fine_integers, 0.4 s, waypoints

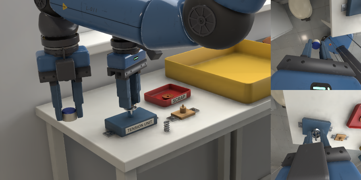R 572 -40 69, 0 0 -100, 0 -100 0, 30. L 563 182 129, 0 0 -100, -67 -74 0, 28. Base. Camera 0 780 472, 52 -78 -35, -84 -54 -5
57216,-4027,6919,31410,-4,-47,3014,56282,18234,12945,29300,-11330,-21,2843,0,0,0

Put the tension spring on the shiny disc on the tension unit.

57181,-4009,6444,31419,0,-6,4415,56268,18229,12953,29307,-11359,-22,0,-15,3,1
